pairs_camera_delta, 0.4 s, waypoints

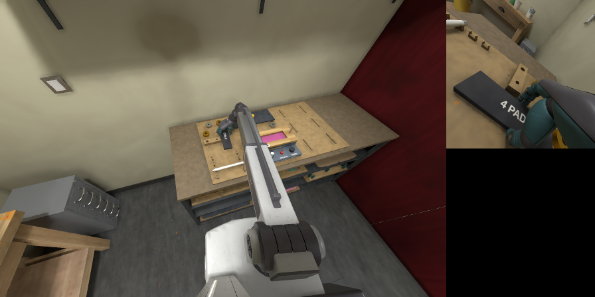R 12 -102 1087, 1 60 80, -98 16 -10, 54, tips 15 12 122, 24 81 123, 7 81 123, -8 29 72, -16 31 62. Base. Camera 1658, 0 -60 -80

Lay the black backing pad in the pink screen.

position x=+1 y=-14 z=-17 rotation rx=+0.0 ry=-0.1 rz=+0.0 grip=-15 thumb thumb_x=+1 thumb_y=+22 thumb_z=-4 index index_x=-1 index_y=-13 index_z=-1 middle middle_x=+0 middle_y=-13 middle_z=-3 ring ring_x=+0 ring_y=-1 ring_z=-5 little little_x=+0 little_y=-1 little_z=-3 | base forward=+0 left=+0 turn_left=+0.0
